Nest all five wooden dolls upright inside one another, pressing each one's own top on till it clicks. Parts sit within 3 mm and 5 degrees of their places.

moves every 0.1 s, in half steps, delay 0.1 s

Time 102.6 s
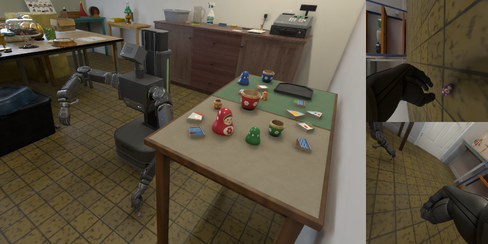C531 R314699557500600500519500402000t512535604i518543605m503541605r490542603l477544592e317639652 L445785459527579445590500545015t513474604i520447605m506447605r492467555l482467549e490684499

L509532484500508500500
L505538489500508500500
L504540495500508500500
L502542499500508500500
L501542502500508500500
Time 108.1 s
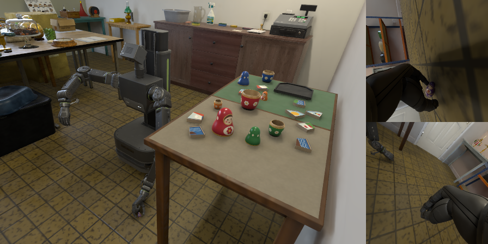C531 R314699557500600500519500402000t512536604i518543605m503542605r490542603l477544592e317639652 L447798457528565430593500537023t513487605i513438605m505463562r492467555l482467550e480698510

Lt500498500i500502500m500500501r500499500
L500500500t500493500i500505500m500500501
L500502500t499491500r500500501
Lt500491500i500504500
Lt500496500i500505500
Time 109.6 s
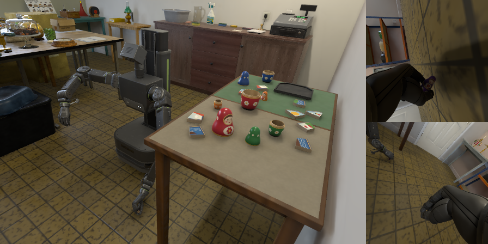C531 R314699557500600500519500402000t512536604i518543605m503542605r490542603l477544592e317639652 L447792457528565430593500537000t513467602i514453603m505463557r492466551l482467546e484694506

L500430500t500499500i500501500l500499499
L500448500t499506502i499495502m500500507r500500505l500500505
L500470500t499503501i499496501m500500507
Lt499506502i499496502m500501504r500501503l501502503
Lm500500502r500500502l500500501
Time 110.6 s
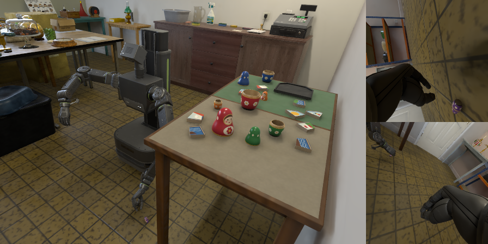C531 R314699557500600500519500402000t512536604i518543605m503542605r490542603l477544592e317639651 L447783457528565430593500537005t512473605i513448606m505463562r492466556l482467550e490687501

hold
hold
hold
hold
L510486493515498507500
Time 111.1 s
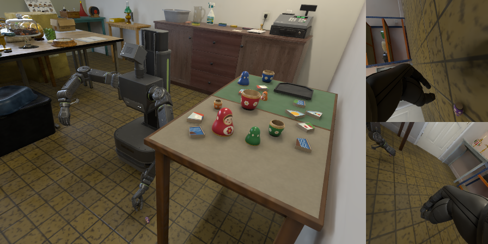C531 R314699557500600500519500402000t512536604i518543605m503542605r490542603l477544592e317639652 L447783457528565430593500537005t512473605i513448606m505463563r492466556l482467550e490687501

L518472487529496514500
L528458480541496520500
L531454481547496521500
L531454478548494523500
L531454478548494523500
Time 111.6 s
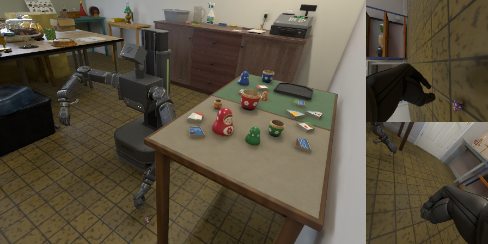C531 R314699557500600500519500402000t512536604i518543605m503542605r490542603l477544592e317639652 L451777454522583448592500539005t512473605i513448606m505463563r492466556l482467550e500676498

L531454478548494523500
L532454480548494523500
L531454478548494523500
L533456477548494523500
L533456477548494523500
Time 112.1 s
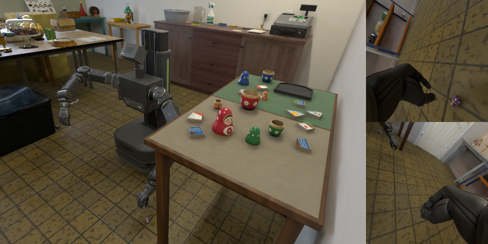C531 R314699557500600500519500402000t512536604i518543605m503542605r490542603l477544592e317639651 L456769451510597478590501544005t512473605i513448606m505463563r492466556l482467550e508667497

L532460480547496521500
L521468485534496517500
hold
hold
hold
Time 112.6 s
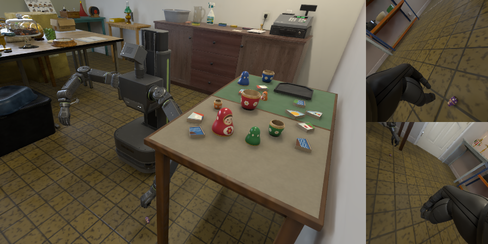C531 R314699557500600500519500402000t512536604i518543605m503542605r490542603l477544592e317639651 L460764449500600499589501546005t512473605i513448606m505463563r492466556l482467550e510665498

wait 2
Lt500501500i500498500
Lt500509502i500490502m500501508
Lt500519502i501478502m499490527
Lt500530500i503473501m498465540
Lt501527498i504474497m500449533
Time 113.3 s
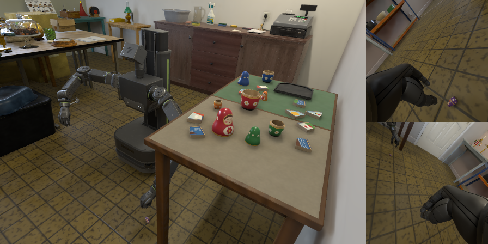C531 R314699557500600500519500402000t512536604i518543605m503542605r490542603l477544592e317639651 L460764449500600500589501546035t512490607i514429608m504456589r492466556l482467550e510665498

Lt501520497i505483497m501455517
Lt500511497i504490497m502476503
Lm501491500
hold
R500502500 L501502502
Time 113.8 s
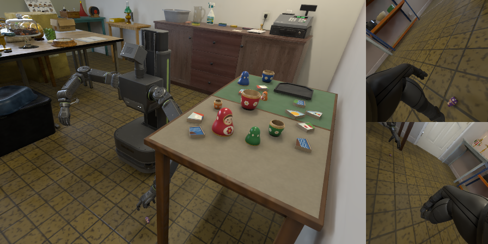C531 R314699557500600500519500402000t512536604i518543605m503542605r490542603l477544592e317639651 L460764449500600500589501546081t513510603i519414605m505411606r492466556l482467550e510665498

R500514500e499514498 L501514502e501518502
R501532502e499532498 L500532500e501536502
R501550502e500550500 L500552500e498554501
R501566502e499558498 L502566499e496568501
R500568500e499562498 L500568500e496570501
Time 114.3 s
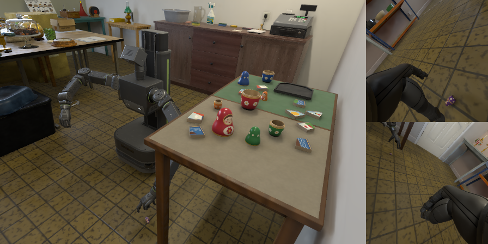C531 R314705557500600500519500402000t512536604i518543605m503542605r490542603l477544592e317645651 L460771449500600500589501546081t512511603i519414605m505411606r492466556l482467550e510672498

R500566500e499562498 L500566500e497568502
R500558500e499558498 L501558502e498560501
R501552502e500554500 L501552502e500554500
R501552502e500552500 L500550500e500554500
R500552500e500552500 L500550500e500554500
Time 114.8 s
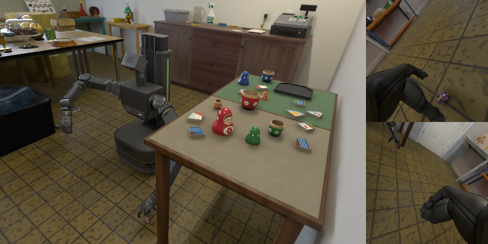C531 R314717557500600500519500402000t512536604i518543605m503542605r490542603l477544592e317657651 L460783449500600500589501546081t512511603i519414605m505411606r492466556l482467550e510684498

R500546500e500552500 L500546500e502548499
R500532500e501546502 L500532500e503536498
Le506520498
hold
hold
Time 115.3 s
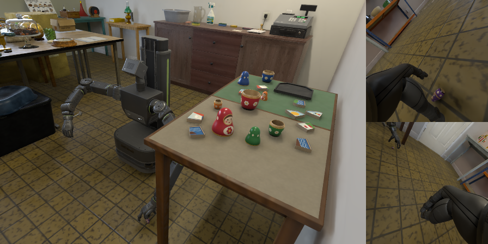C531 R314724557500600500519500402000t512536604i518543605m503542605r490542603l477544592e317665652 L460789449500600499589501546081t512511603i519414605m505411606r492466556l482467550e511690498

L500500500
hold
Li501497499
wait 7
L500508500502500499500t500490501i500505500m500505499
L500516503t500485501i500510500m500510499
L500524503t500484501i500511500m500511500
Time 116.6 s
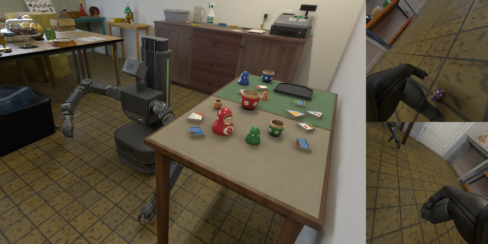C531 R314724557500600500519500402000t512536604i518543605m503542605r490542603l477544592e317665652 L460790449500600500589500546079t512506604i520416606m505413605r492466556l482467550e510691498

L500526503t500487500m500513500
L500528503t500487500i500507499m500513500
L498528501t500488500i500511500m500512500
L500528500t500493500i500512500m500512500
L500526500t500496500i500510500m500505500
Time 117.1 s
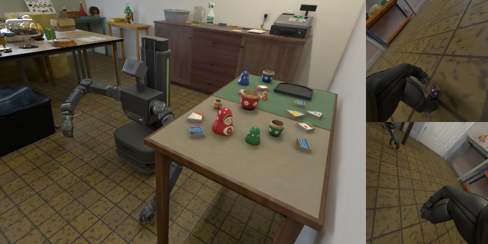C531 R314724557500600500519500402000t512536604i518543605m503542605r490542603l477544592e317665652 L460795449500600500589500546041t512485604i520431605m505432605r492466556l482467550e508696499

L500518500t500498500i500505500m500505500
Li500501500m500501500
Lt501493499i500503499m500504499r499500498l500500498
L500500500t501500500i500501500m500501500r499500500l500500499
Lt500496499i500504499m500503499r500500499
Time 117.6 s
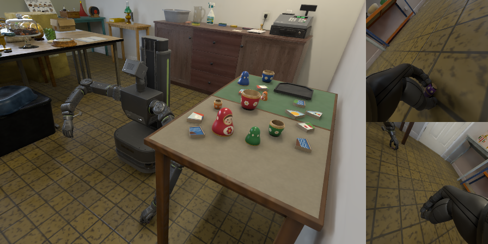C531 R314724557500600500519500402000t512536604i518543605m503542605r490542603l477544592e317665652 L460798449500600500589500546029t513480604i520439605m505439605r492466555l482467549e506698499

Lt500502501i500500501m500500501r500500501l500500501
Lt499499500i500502500m500502500
Lt500497501i500504501m500504501
Lt500495500i500505500m500505500
Li500505500m500505500
Lt500495500i500506500m500505500
Li500506500m500505500
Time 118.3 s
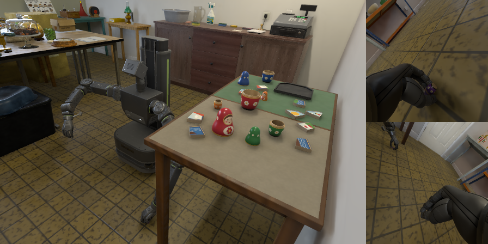C531 R314724557500600500519500402000t512536604i518543605m503542605r490542603l477544592e317665652 L460798449500600500589500546018t513476605i520446606m505445605r492467556l482467550e506698499

Lt500501500i500502500m500505500
Lt500496499i499502499m500501499r500500499
Lt500494498i499502499r500500498l501500498
Lt501491498i500504499m500501499r500500497
Li500504499
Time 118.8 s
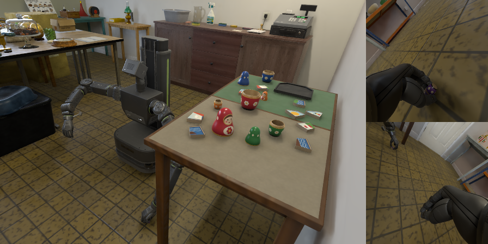C531 R314724557500600500519500402000t512536604i518543605m503542605r490542603l477544592e317665652 L460798449500600500589500546016t512476605i520447606m505447605r492467554l482467549e506698499

Lt501494499r500500498l500500498
Li499505499m500503499r500499498
hold
hold
L500496500
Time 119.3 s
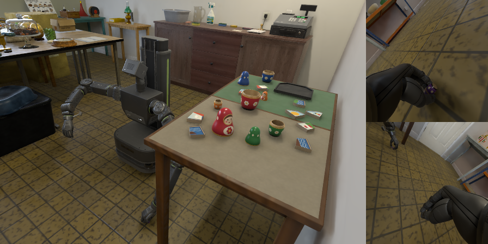C531 R314724557500600500519500402000t512536604i518543605m503542605r490542603l477544592e317665652 L460798449500600500589500546015t512475605i520448606m505448605r492466551l482467547e506698499

L500490500
L500486500
L500482500
L500478500
L500476500
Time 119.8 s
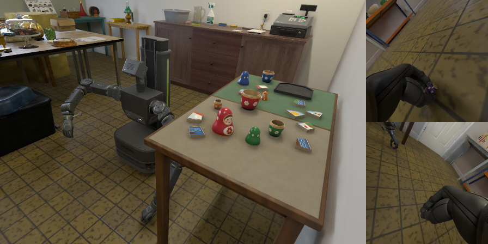C531 R314724557500600500519500402000t512536604i518543605m503542605r490542603l477544592e317665652 L460796449500600500589500546015t512475605i520448606m505448605r492466551l482467547e508696499

L500474500
L500476500
L500480500
hold
L500494500t502494499m500502500l500499499
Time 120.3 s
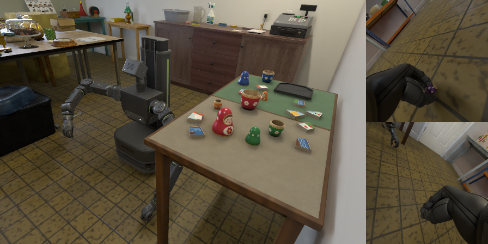C531 R314724557500600500519500402000t512536604i518543605m503542605r490542603l477544592e317665652 L460792449500600500589500546015t512475605i520448606m505448605r492466551l482467547e509693498

hold
hold
L500494500
L500486500
L500478500
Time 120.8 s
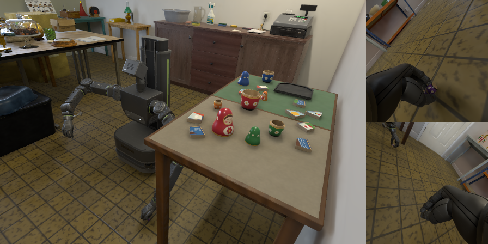C531 R314724557500600500519500402000t512536604i518543605m503542605r490542603l477544592e317665652 L460791449500600500589500546015t513476605i520448606m506448606r492466551l482466546e510692498

L500472500
L499466498
L500462500
L500462500
L501462502
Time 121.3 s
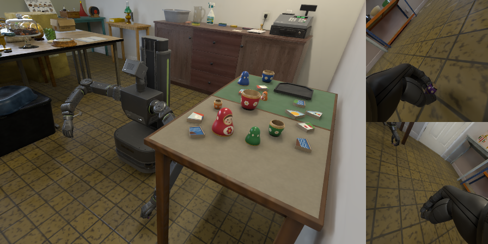C531 R314724557500600500519500402000t512536604i518543605m503542605r490542603l477544592e317665652 L460786449500600500589500546015t513476605i520448606m506448606r492466551l482466546e512686497

L500472500
hold
hold
hold
hold
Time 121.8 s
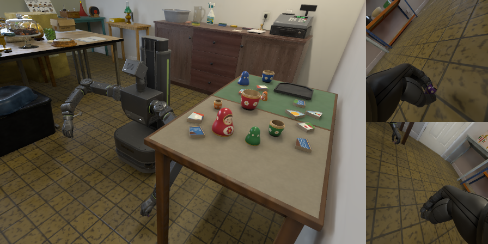C531 R314724557500600500519500402000t512536604i518543605m503542605r490542603l477544592e317665652 L460782449500600500589500546015t513476605i520448606m506448606r492466551l482466546e513683497

L489500505
L480500509
L463500516
L453500521
L442502526
L436504528
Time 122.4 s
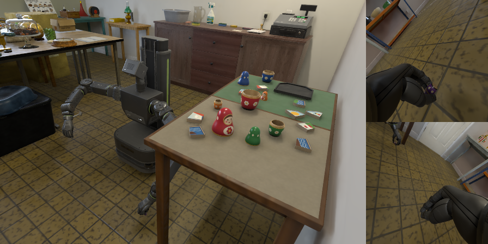C531 R314724557500600500519500402000t512536604i518543605m503542605r490542603l477544592e317665652 L454782452500600500589500546015t513476605i520448606m506448606r492466551l482466546e509682495

L435504529
L435502529500502500500
L435502529
L435502529
L435502529
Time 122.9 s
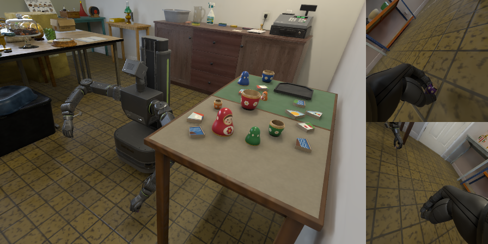C531 R314724557500600500519500402000t512536604i518543605m503542605r490542603l477544592e317665652 L441783458500600500589500545015t513476605i520448606m506448606r492466551l482466546e500680490

L435502529
L435502529
L436502528
L441502524
L452502522
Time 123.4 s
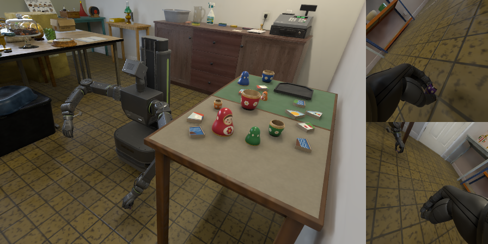C531 R314724557500600500519500402000t512536604i518543605m503542605r490542603l477544592e317665652 L428784463500600500589500545015t513476605i520448606m506448606r492466551l482466546e488678487

L466500514
hold
hold
hold
hold
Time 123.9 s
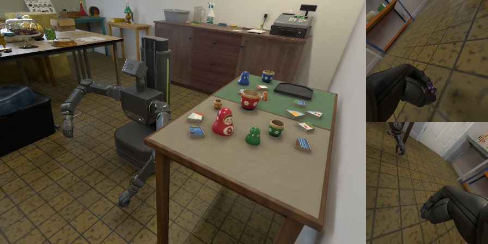C531 R314724557500600500519500402000t512536604i518543605m503542605r490542603l477544592e317665652 L424784465500600500589500545015t513476605i520448606m506448606r492466551l482466546e484678486

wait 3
R500494500e499488498 L501494502e497494500
R500486500e499482498 L501486502e497486500
R500476500e499472498 L500476500e497476500
R501468502e499466498 L500468500e497470500
R501458502e499458498 L500460500e497460500
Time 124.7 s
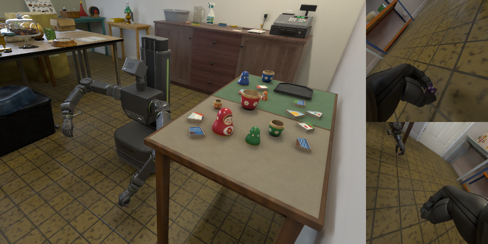C531 R314721557500600500519500402000t512536604i518543605m503542605r490542603l477544592e317662652 L424781465500600500589500545015t513476605i520448606m506448606r492466551l482466546e484675486

R501450502e500454500 L500450500e498452501
R501442502e499446498 L500442500e500444500
R500436500e500442500 L500434500e500436500
R500428500e500436500 L500428500e500430500
R500428500e500436500 L500430500e499430498
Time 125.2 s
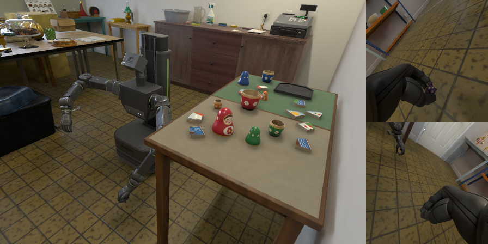C531 R314710557500600500519500402000t512536604i518543605m503542605r490542603l477544592e317652652 L424770465500600500589500545015t513476605i520448606m506448606r492466551l482466546e484664486

R500432500e500440500 L501434502e500436500
R501440502e499442498 L501440502e500442500
R501438502e499440498 L500438500e500440500
R501438502e499438498 L500438500e500440500
R502438499e499440498 L500438500e500440500
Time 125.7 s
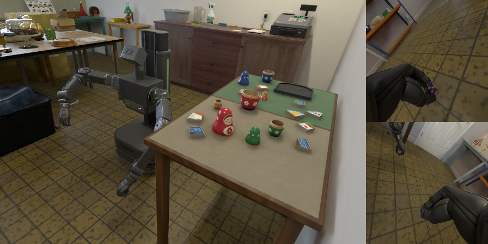C531 R314697558500600500519500402000t512536604i518543605m503542605r490542603l477544592e317640652 L424757465500600500589500545015t513476605i520448606m506448606r492466551l482466546e484651486

R502442499e499442498 L500440500e500442500
R500444500e499442498 L500444500e498446501
R501442502e499440498 L500442500e498444501
R501438502e499438498 L500438500e498440501
R501434502e499436498 L501436502e500436500
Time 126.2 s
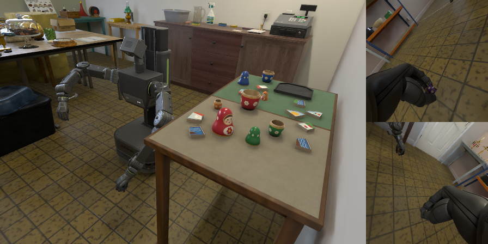C531 R314686557500600500519500402000t512536604i518543605m503542605r490542603l477544592e317628652 L424746465500600500589500545015t513476605i520448606m506448606r492466551l482466546e484640486

R500436500e499438498 L501438502e500438500
R500440500e499440498 L501440502e500442500
R500442500e499442498 L500442500e498444501
R501440502e499440498 L500438500e497442500
R501436502e499438498 L500436500e497438500
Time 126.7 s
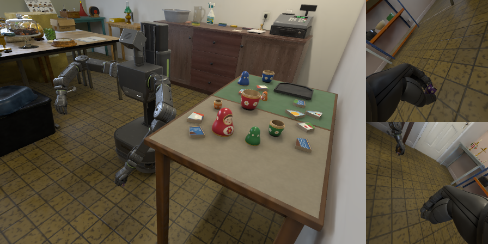C531 R314674557500600500519500402000t512536604i518543605m503542605r490542603l477544592e317617652 L424734465500600500589500545015t513476605i520448606m506448606r492466551l482466546e484628486

R503434500e499436498 L500434500e499436498
R503442500e499442498 L500444500e500446500
R502446499e499448498 L500448500e500450500
R500452500e499452498 L501452502e498454501
R500446500e499448498 L501446502e498448501
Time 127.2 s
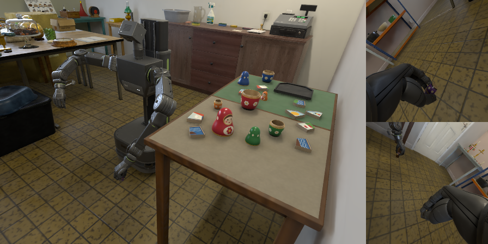C531 R314663557500600500519500402000t512536604i518543605m503542605r490542603l477544592e317606652 L424723465500600500589500545015t513476605i520448606m506448606r492466551l482466546e484617486

R501442502e499442498 L501442502e498444501
R501436502e499436498 L500434500e500438500
R501434502e499436498 L500434500e500436500
R501436502e499436498 L500436500e499438498
R501444502e499444498 L500446500e497446500
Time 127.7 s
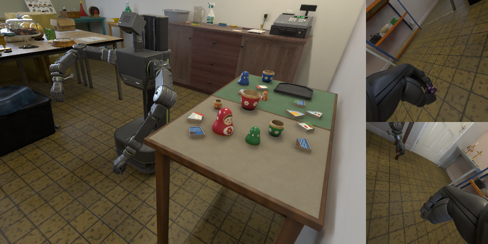C531 R314652557500600500519500402000t512536604i518543605m503542605r490542603l477544592e317594652 L424712465500600500589500545015t513476605i520448606m506448606r492466551l482466546e484606486

R501450502e499448498 L500450500e497452500
R500450500e499450498 L502450499e498452501
R500442500e499446498 L501442502e500444500
R501442502e499444498 L501442502e500444500
R503442500e499444498 L501442502e500446500
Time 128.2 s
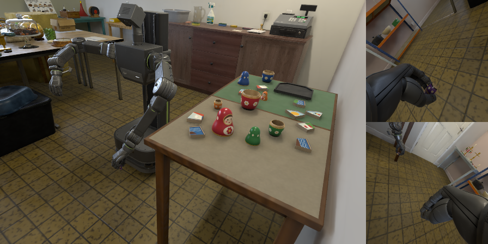C531 R314641557500600500519500402000t512536604i518543605m503542605r490542603l477544592e317584652 L424701465500600500589500545015t513476605i520448606m506448606r492466551l482466546e484595486

R503444500e499444498 L500444500e498446501
R502442499e498442497 L502442499e498444501
R501442502e498438497 L500442500e497444500
R501444502e498440497 L501444502e498446501
R501448502e498440497 L501450502e498452501
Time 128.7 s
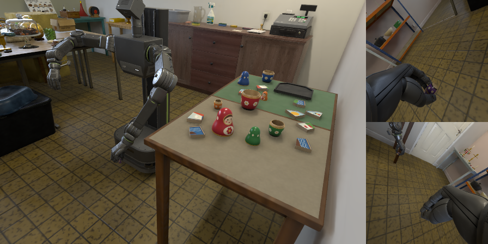C531 R314631557500600500519500402000t512536604i518543605m503542605r490542603l477544592e317572652 L424691465500600500589500545015t513476605i520448606m506448606r492466551l482466546e484585486

R501456502e498448497 L501458502e498458501
R501466502e498458497 L501466502e498468501
R500474500e498472497 L501476502
L500482500
hold
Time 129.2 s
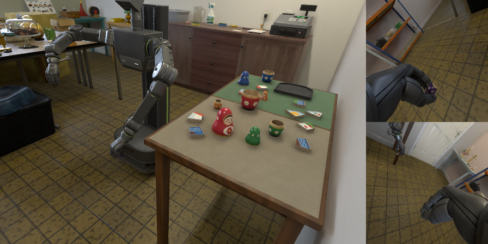C531 R314624557500600500519500402000t512536604i518543605m503542605r490542603l477544592e317565652 L424684465500600500589500545015t513476605i520448606m506448606r492466551l482466546e484578486

hold
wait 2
R503496500
R503490500e499492498 L503490500e497492500
R503478500e499480498 L503478500e497480500
R501464502e499464498 L500464500e497466500
